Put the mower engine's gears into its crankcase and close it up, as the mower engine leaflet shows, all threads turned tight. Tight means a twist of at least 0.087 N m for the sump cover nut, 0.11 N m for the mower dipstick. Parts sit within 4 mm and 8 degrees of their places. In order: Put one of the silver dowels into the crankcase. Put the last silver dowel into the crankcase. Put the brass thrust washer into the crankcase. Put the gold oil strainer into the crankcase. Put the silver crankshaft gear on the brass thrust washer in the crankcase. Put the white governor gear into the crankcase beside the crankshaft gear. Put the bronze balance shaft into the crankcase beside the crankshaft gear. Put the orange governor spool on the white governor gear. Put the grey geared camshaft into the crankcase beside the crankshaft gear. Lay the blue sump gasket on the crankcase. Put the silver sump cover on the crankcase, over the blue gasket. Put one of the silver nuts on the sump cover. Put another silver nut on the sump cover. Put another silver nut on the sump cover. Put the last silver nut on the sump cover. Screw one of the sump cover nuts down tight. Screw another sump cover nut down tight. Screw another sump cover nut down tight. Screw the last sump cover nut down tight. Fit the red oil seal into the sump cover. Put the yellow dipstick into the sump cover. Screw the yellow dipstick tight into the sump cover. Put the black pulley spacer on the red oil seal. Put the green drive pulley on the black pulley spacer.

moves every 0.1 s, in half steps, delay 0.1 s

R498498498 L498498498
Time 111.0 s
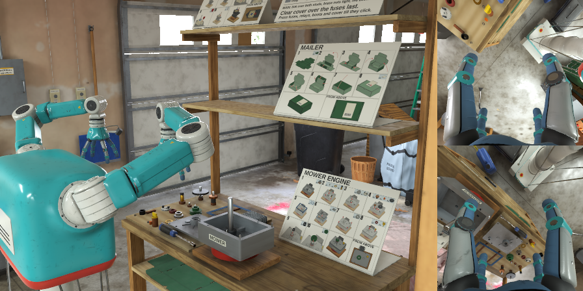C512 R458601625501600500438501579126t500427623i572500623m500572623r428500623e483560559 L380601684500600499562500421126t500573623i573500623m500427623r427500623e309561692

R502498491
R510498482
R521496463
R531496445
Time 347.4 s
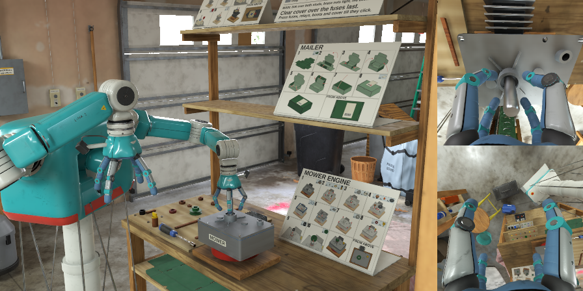C512 R445574494500600500532500595126t500427623i572500623m500572623r428500623e389550460 L509637631502600497600498493057t500535623i536500623m500465623r465500623e480579699

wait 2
Lt500504501i506500502m500496501r494500502
Lt500515503i518500502m500485503r481500503
Lt500524503i543500496m500473503r457500497
Lt500532499i553500486m500469500r447500486
Lt500524497i539500488m500475497r462500488
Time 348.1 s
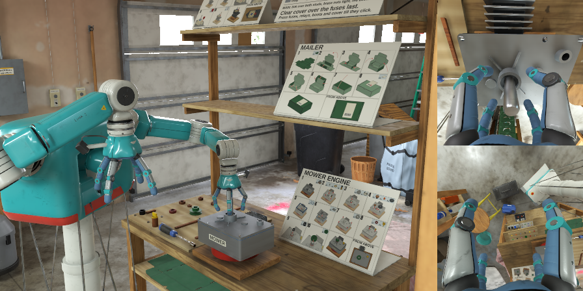C512 R445574494500600500532500595126t500427623i572500623m500572623r428500623e389550460 L509637631502600497600498493082t500548626i552500625m500452626r448500626e480579699

Li524500487r480500489
Lt500506498i511500492r489500492
Lr495500496
Lt500501500r493500494
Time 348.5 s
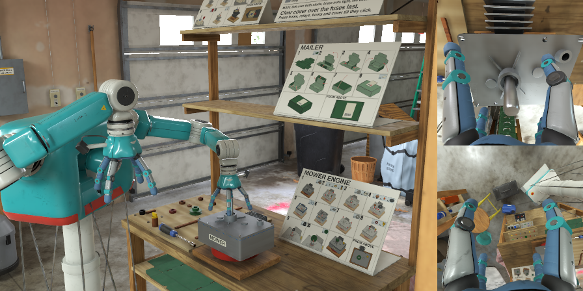C512 R445574494500600500532500595126t500427623i572500623m500572623r428500623e389550460 L509637631502600497600498493126t500572623i593500612m500429623r410500614e480579699

L498496500t500497500m500503500r496500497
L498472502t500487500m500511500
L499442504m500512500
L495424526t500489500m500511500
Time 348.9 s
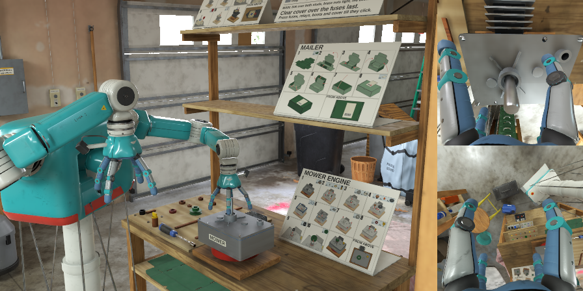C512 R446574494500600500532500595126t500427623i572500623m500572623r428500623e389550460 L509635631502600497600498493124t500569624i596500609m500432623r404500609e480578700

L489418553500502500500t500493500m500511500
L481450586500502502500t500494500m500511500
L477492609502502502500t500495500m500511500
L477520617502502502500t500495500m500511500
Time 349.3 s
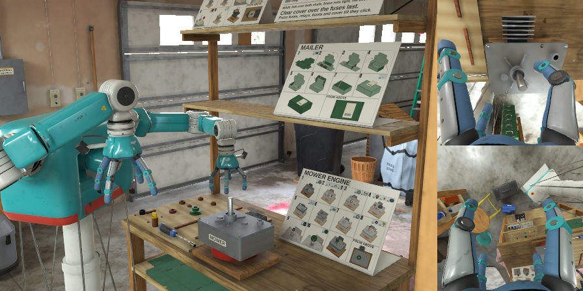C512 R445574494500600500532500595126t500427623i572500623m500572623r428500623e389550460 L507621642502600497600498493097t500556624i596500609m500446623r404500609e476569710

L477530617t500494500m500512497
L475534615500502502500t500492500m500512494
L472534614500504502500t500492500m500512490
L470534612500504500500t500492498m500512490
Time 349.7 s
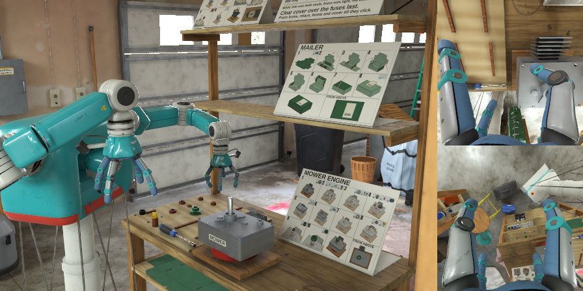C512 R445574494500600500532500595126t500427623i572500623m500572623r428500623e389550460 L501627668501600498600499491076t500549623i596500609m500460621r404500609e459562728

L466534613t500493496m500511493
L459532610502502500500t500491493m500511496
L453534608502504502500t500489491m500510499
L446534603t500488492m500508500
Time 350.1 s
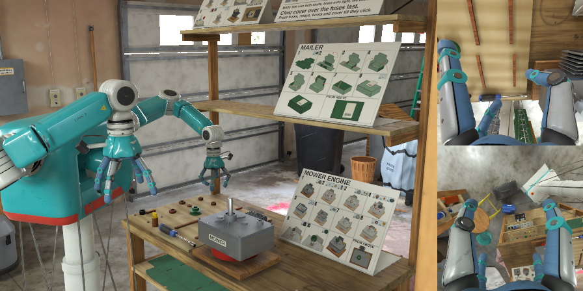C512 R445574494500600500532500595126t500427623i572500623m500572623r428500623e389550460 L493635692501600498599498489053t500539620i596500609m500473612r404500609e443550736

L441532600500502500500t500490494m500505500
L434532597500504500500t500493497m500505500
L428532595t500494499
L422532588502502502500t500495500
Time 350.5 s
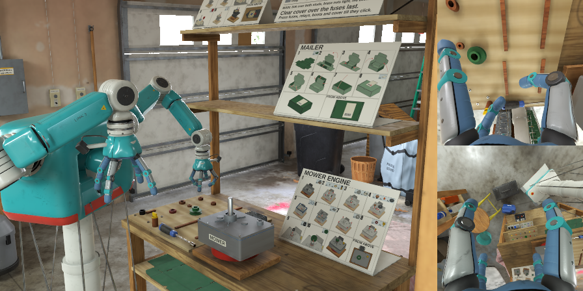C512 R445574494500600500532500595126t500427623i572500623m500572623r428500623e389550460 L480642714501600499599499486032t500527611i596500609m500481611r404500609e433537737

L417532584502502502500t500494500
L414530579t500494500
L409528576500504500500
L402526567t500499499m500504498
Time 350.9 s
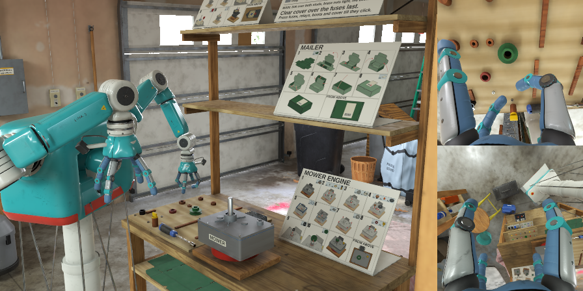C512 R445574494500600500532500595126t500427623i572500623m500572623r428500623e389550460 L462650733500600500599500485023t500520611i596500609m500483611r404500609e430531735

L396522558t500499500m500501500
L389514537502502502500t500499500m500499500
L384506514502504502500
L380500492m500499500
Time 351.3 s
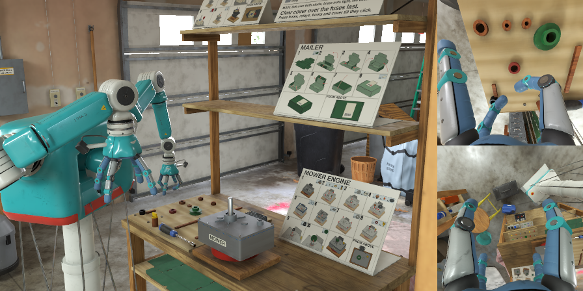C512 R445574494500600500532500595126t500427623i572500623m500572623r428500623e389550460 L439655744500600500599500483020t500518611i596500609m500485611r404500609e427530735

L383498475500502500500
L388508464500504500500
L397524458
L422552467
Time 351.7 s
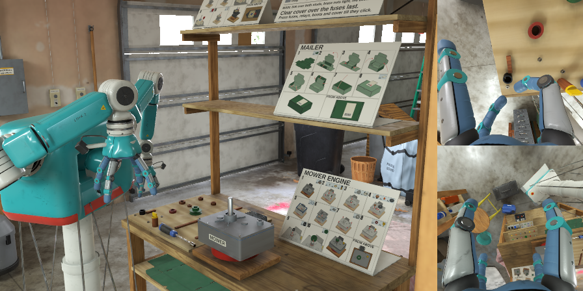C512 R445574494500600500532500595126t500427623i572500623m500572623r428500623e389550460 L413655739499600501598501480020t500517611i596500609m500483611r404500609e427531736

L453578479500500502500
L478578490
L493558497
L498532498
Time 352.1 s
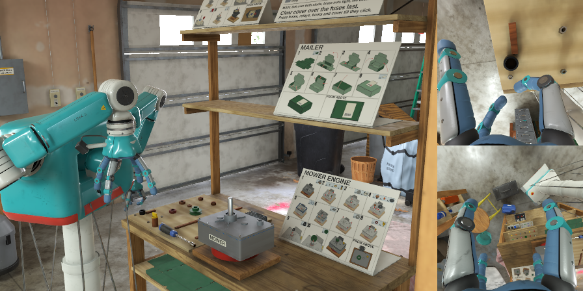C512 R445574494500600500532500595126t500427623i572500623m500572623r428500623e389550460 L401670734499600501598502480020t500517611i596500609m500483611r404500609e428549742

hold
hold
hold
L500498500
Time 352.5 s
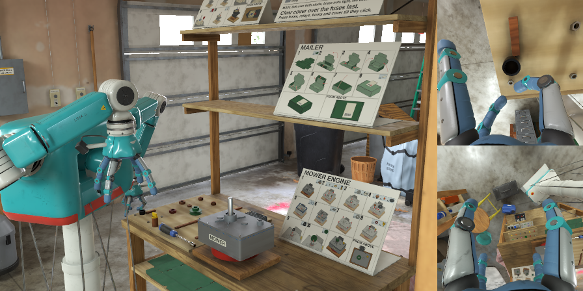C512 R445574494500600500532500595126t500427623i572500623m500572623r428500623e389550460 L401674734499600501598502480020t500517611i596500609m500483611r404500609e428554743

hold
L500500500
L502500502
hold
L500498500
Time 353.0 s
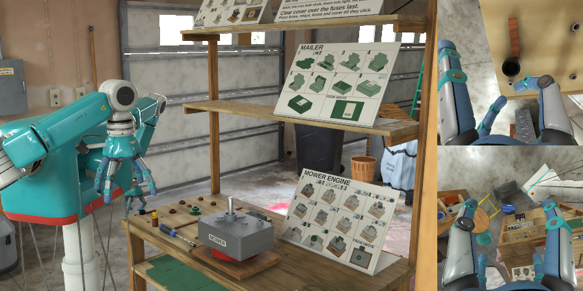C512 R445574494500600500532500595126t500427623i572500623m500572623r428500623e389550460 L401675734499600501598502480020t500517611i596500609m500483611r404500609e428554743

hold
L498500500500502500500
L498512500500510498500
L498526500498518498500
L498530502498516498500
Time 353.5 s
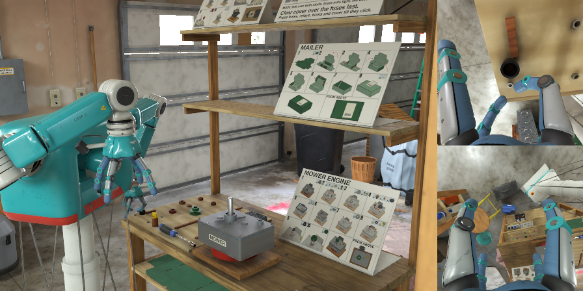C512 R445574494500600500532500595126t500427623i572500623m500572623r428500623e389550460 L401677733499600501597501475020t500517611i596500609m500483611r404500609e428555743

L500528500500510498500
L500518500500504500500
hold
hold
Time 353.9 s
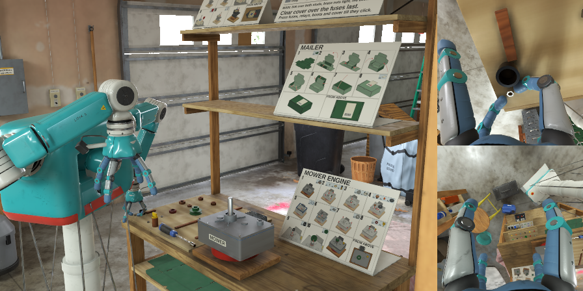C512 R445574494500600500532500595126t500427623i572500623m500572623r428500623e389550460 L401682734500600500595500468019t500517611i596500609m500484610r404500609e428561744

Lm500500501
Lt500498501m500501501
Lt500496501m500504501
hold
Lt500496500m500504500
Lt500496500m500504500
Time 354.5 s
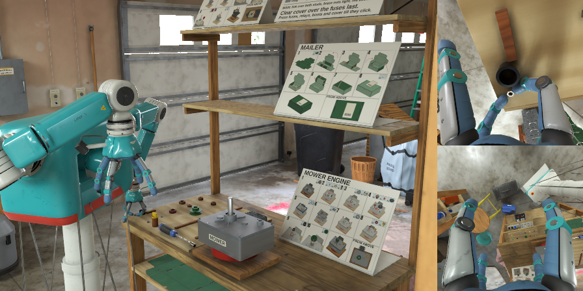C512 R445574494500600500532500595126t500427623i572500623m500572623r428500623e389550460 L401682734500600500595501468014t500513611i596500609m500486611r404500609e428561744

Lt500496501m500504501
Lt500496501m500504501
Lt500501500m500501500
Lt500499498i498500501m500504497r503500502
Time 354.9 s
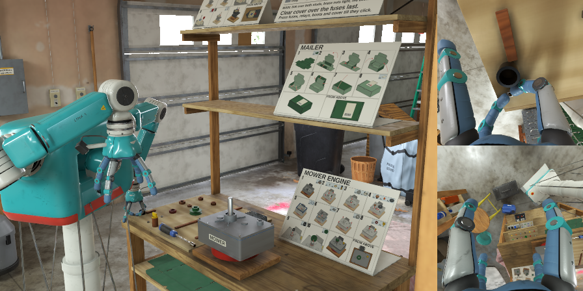C512 R445574494500600500532500595126t500427623i572500623m500572623r428500623e389550460 L401682734500600500595501468006t500509611i596500609m500490611r404500609e428561744

Li495500504m500504496r505500504
L500498500t500497498i495500505m500505497r505500504
L500482500i495500504m500504498r505500504
L502460500i495500504r505500504
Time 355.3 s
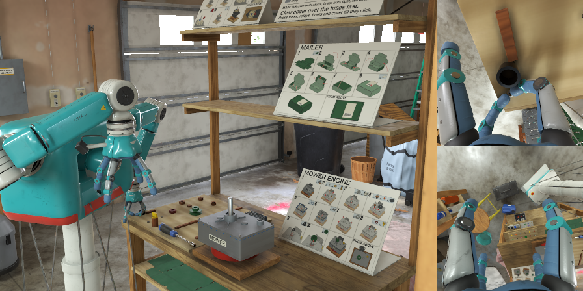C512 R445574494500600500532500595126t500427623i572500623m500572623r428500623e389550460 L401682734500600500595501468006t500510610i593500611m500490610r408500612e428561744

L521438504500498500500r505500504
L548428506500494500500i499500501r506500504
L578448511500492500500
L599478514500492500500i501500499r504500503
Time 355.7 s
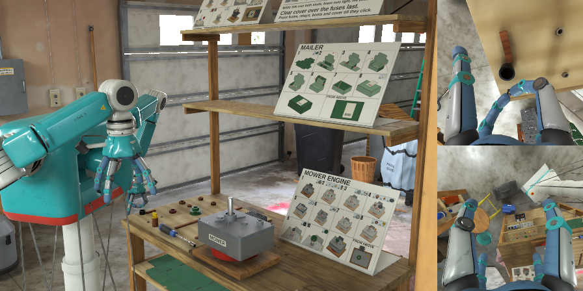C512 R445574494501600500532500595126t500427623i572500623m500572623r428500623e389550460 L406670735500600500596501470005t500509610i586500617m500490610r413500616e429548742

L590494512500494500500r504500502
L561498508500496500500
L540498504500496500500i498500501r501500500
L536498505500496498500i497500502r502500501
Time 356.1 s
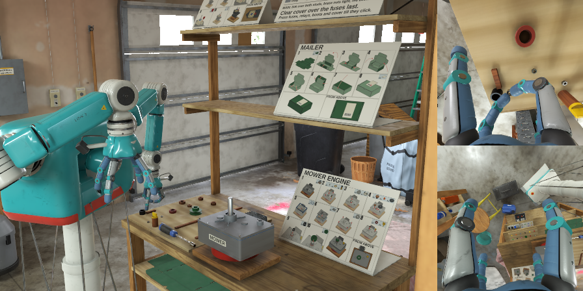C512 R445574494500600500532500595126t500427623i572500623m500572623r428500623e389550460 L424668737499600501597501475005t500509610i586500616m500490610r418500619e430542740

L536498505500496498500
L536498505500496500500i497500502
L536498505500496500500
L536498505
